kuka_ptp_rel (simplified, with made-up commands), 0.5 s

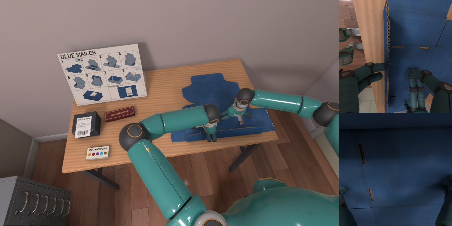R joints 90 38 -72 82 77 -82 -26, 540 -64 -3, 5 1 -100, 2 100 1, 126, tips 0 -102 125, 12 103 128, -12 102 129. L joints 103 58 -88 113 82 -64 -101, 471 84 60, 15 -16 -98, 99 -1 16, 47, tips 0 36 132, 12 -24 132, -12 -33 134. Torso joints 434. Base. Camera 103 294 880, 52 -3 -85, -14 -99 -5

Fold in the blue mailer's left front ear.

R: PTP_REL {A1 0.04, A2 0.11, A3 0.04, A4 0.14, A5 0.01, A6 -0.03, A7 0.04}
R: SET_thumb({thumb_x 0.0, thumb_y 0.4, thumb_z 1.1})
L: PTP_REL {A1 -7.55, A2 15.38, A3 0.25, A4 2.56, A5 11.46, A6 10.26, A7 -19.07}
L: GRIP(52.0)
L: SET_index({index_x 0.0, index_y -9.3, index_z 1.0})
